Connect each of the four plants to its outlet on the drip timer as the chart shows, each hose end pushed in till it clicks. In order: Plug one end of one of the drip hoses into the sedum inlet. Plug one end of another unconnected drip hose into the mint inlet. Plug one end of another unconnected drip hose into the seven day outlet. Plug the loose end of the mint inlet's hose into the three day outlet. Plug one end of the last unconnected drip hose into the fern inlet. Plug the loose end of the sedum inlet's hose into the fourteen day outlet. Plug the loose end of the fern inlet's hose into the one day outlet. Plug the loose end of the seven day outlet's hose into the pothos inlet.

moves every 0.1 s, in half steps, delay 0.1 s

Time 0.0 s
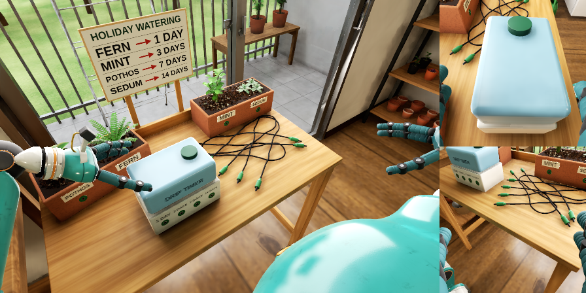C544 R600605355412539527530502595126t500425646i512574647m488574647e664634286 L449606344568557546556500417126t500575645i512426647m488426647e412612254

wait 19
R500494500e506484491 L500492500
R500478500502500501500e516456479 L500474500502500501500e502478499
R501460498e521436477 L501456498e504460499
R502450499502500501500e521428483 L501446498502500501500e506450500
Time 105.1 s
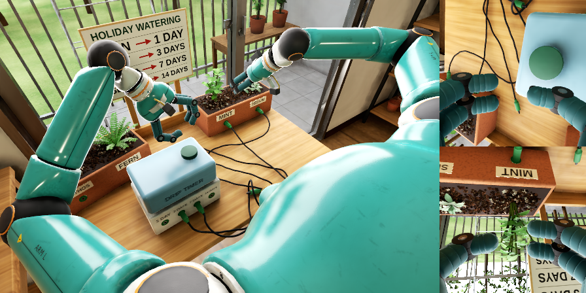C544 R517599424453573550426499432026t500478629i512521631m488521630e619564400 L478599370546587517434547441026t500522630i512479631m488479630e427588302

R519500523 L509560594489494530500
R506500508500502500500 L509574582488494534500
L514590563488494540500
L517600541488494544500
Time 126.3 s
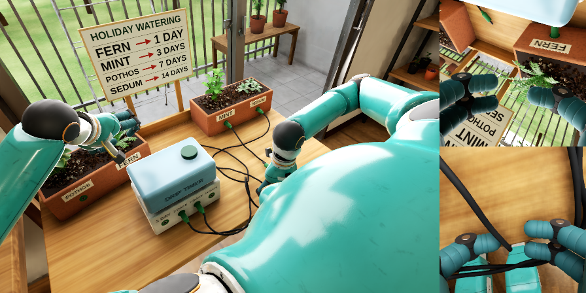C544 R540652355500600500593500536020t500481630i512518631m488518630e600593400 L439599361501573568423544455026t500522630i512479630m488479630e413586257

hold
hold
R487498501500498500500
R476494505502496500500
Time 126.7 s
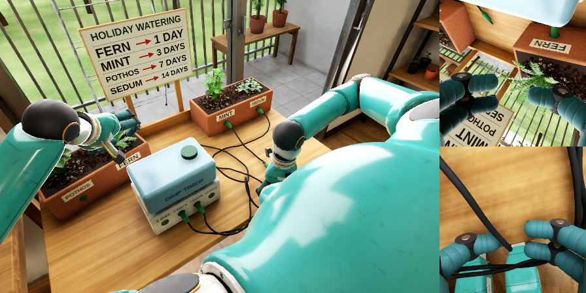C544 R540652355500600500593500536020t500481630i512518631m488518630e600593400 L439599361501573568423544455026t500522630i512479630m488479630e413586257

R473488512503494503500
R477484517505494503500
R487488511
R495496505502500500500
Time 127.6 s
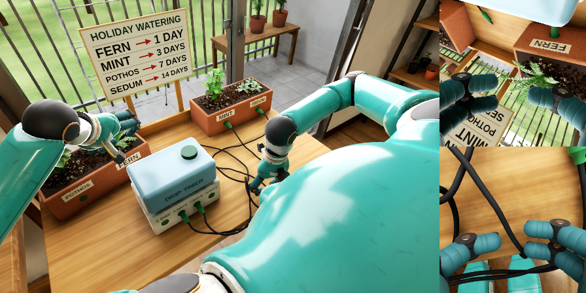C544 R534649358499600503592500540019t500481630i512518631m488517631e595592401 L439599361501573568423544455026t500522630i512479630m488479630e413586257

Rt500504500i500495500m500495500
Rt500503500i500495500m500495500
Rt500503500i500495500m500495500
Rt500504500i500495500m500495500
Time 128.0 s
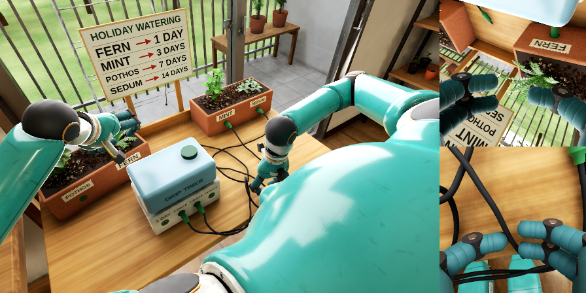C544 R534649358499600503592500540008t500486630i512512631m488512631e595592401 L439599361501573568423544455026t500522630i512479630m488479630e413586257

Rt500504500i500495500m500495500
Rt500505499i500495500m500494499
Rt500505499i500495500m500494499
Rt500501499i500494499m500494499
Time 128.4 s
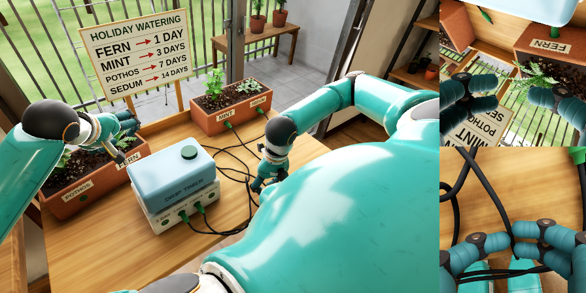C544 R534649358499600503592500540001t500489631i512507631m488508632e595592401 L439599361501573568423544455026t500522630i512479630m488479630e413586257

Ri500494499m500494499
Rt500505496i500496497m500496497
Rt500513492i500492494m500492494
Rt500518488i500488491m500488491
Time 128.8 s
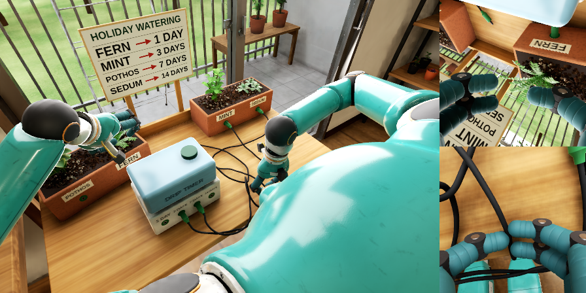C544 R534649358499600503592500540000t500488631i512504632m488505632e595592401 L439599361501573568423544455026t500522630i512479630m488479630e413586257

Rt500518487i500487491m500487491
hold
hold
Rt500516488
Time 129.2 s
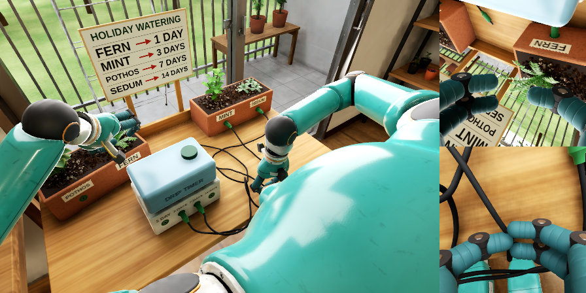C544 R534649358499600503592500540000t500492630i512503631m488504630e595592401 L439599361501573568423544455026t500522630i512479630m488479630e413586257

hold
hold
hold
hold
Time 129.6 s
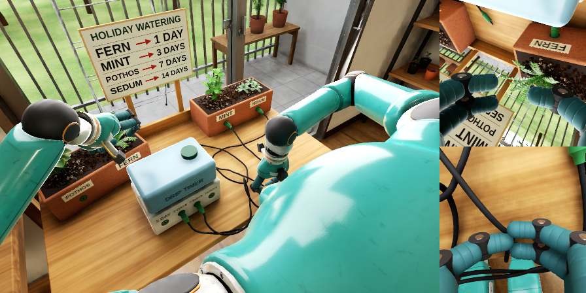C544 R534649358499600503592500540000t500492630i512503631m488504630e595592401 L439599361501573568423544455026t500522630i512479630m488479630e413586257

Rt500516488
hold
hold
hold
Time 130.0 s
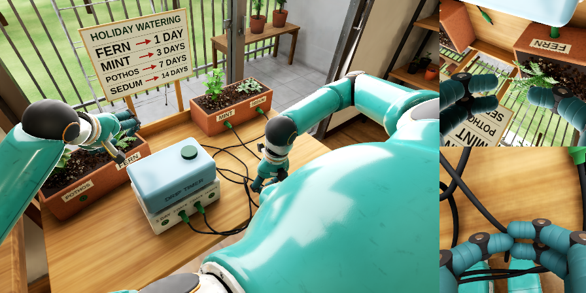C544 R534649358499600503592500540000t500492630i512503631m488504630e595592401 L439599361501573568423544455026t500522630i512479630m488479630e413586257

R496500507498502500500
R490500516496504499500
R486498523496504499500
R486498525496504499500
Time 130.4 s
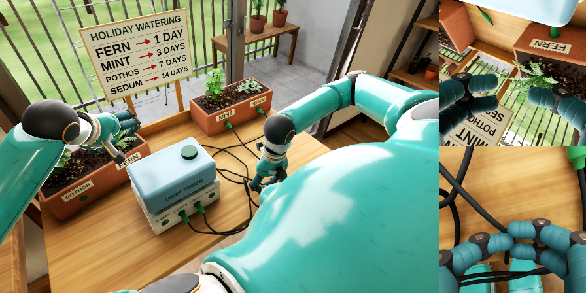C544 R533649360499600502592500538000t500492630i512503631m488504630e595591401 L439599361501573568423544455026t500522630i512479630m488479630e413586257

R492498517
hold
hold
hold
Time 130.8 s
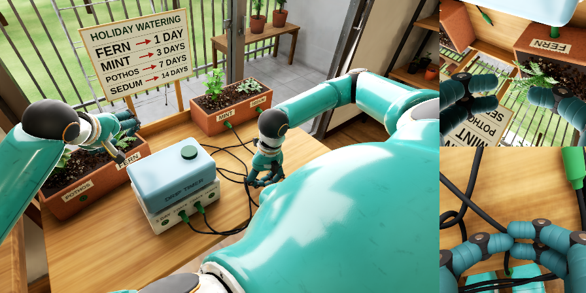C544 R531649363500600500593500537000t500492630i512503631m488504630e596590401 L439599361501573568423544455026t500522630i512479630m488479630e413586257

hold
hold
R492490515506502501500
R486480532512504503500
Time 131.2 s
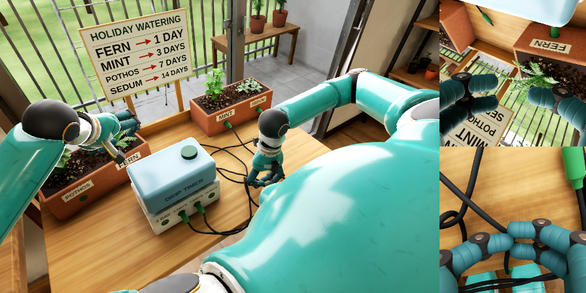C544 R531649363500600500593500537000t500492630i512503631m488504630e596590401 L439599361501573568423544455026t500522630i512479630m488479630e413586257

R483468547519508507500
R480460557525510508500
R479458563529510509500
R479460565529512507500
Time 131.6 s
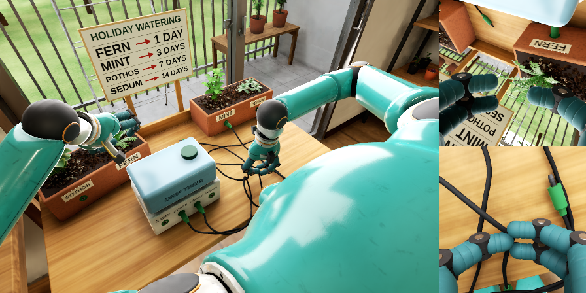C544 R528642372495599513595500532000t500492630i512503631m488504630e595585403 L439599361501573568423544455026t500522630i512479630m488479630e413586257

R478466567529514507500e486458507
R478474569529514507500e484458507
R479482565527514506500
R480494559524514504500e481484504
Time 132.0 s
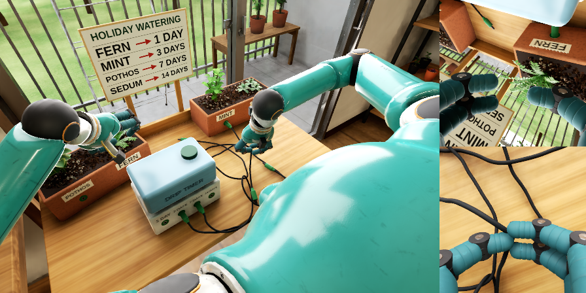C544 R522634387492593535597500523000t500492630i512503631m488504630e592577404 L439598361501573568423544455026t500522630i512479630m488479630e413586257

R482502551520512503500e479478503
R486506542514510501500i500487491e485486501
R493504523508504502500e494498501
hold
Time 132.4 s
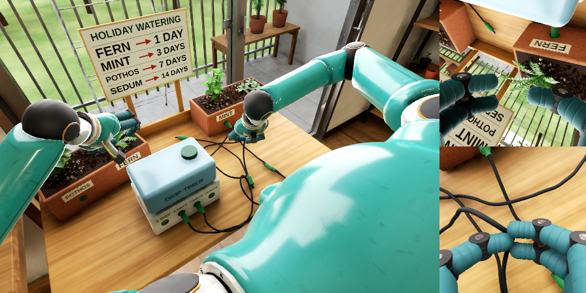C544 R519634399494587548599500513000t500492630i512503631m488504630e588573405 L439599361501573568423544455026t500522630i512479630m488479630e413586257

R500502500500500500500
hold
hold
hold
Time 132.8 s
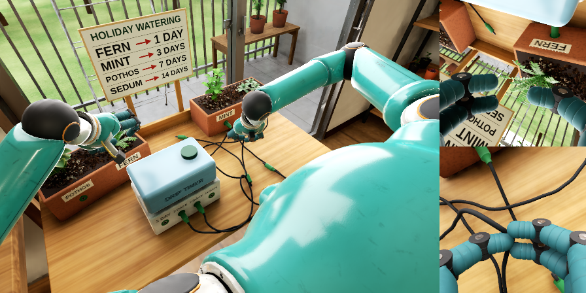C544 R518634400494587550599500513000t500492630i512503631m488504630e588573405 L439599361501573568423544455026t500522630i512479630m488479630e413586257

hold
R505476495496498499500
R512452491492496500500
R521442489488494499500
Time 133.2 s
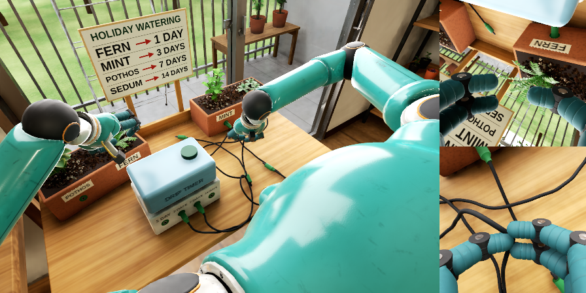C544 R519632400494587548599500514000t500492630i512503631m488504630e589572405 L439599361501573568423544454026t500522630i512479630m488479630e413586257

R530450486484492498500
R536472488488490497500
R540498489492492498500
R533528491494496499500
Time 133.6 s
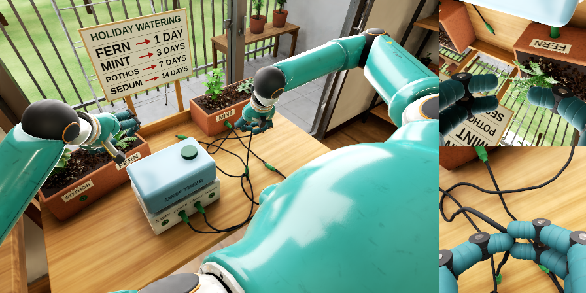C544 R525623397492591540598500519000t500492630i512503631m488504630e597565405 L439599361501573568423544455026t500522630i512479630m488479630e413586257

R522548495494498499500
R509562498492500498500
R499566504492500498500
R492564508486500497500
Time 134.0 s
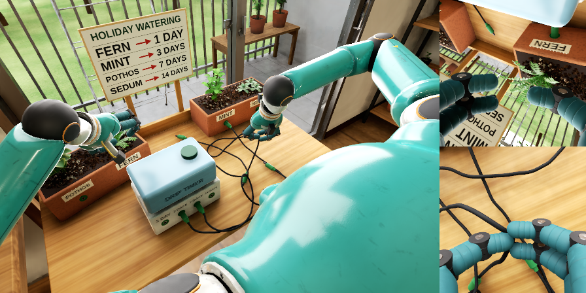C544 R530632395492593535598500521000t500492630i512503631m488504630e603569404 L439599361501573568423544455026t500522630i512479630m488479630e413586257

R489558512480500497500
R491546510482500498500
R494534507486500499500
R497516503492500498500
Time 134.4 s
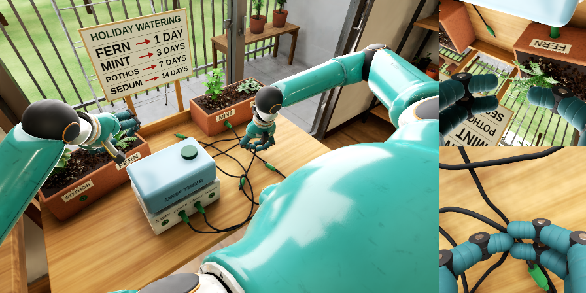C544 R528644397495597524598500521000t500492630i512503631m488504630e602575404 L439599361501573568423544455026t500522630i512479630m488479630e413586257

R500504502
hold
hold
R509492525500516500500
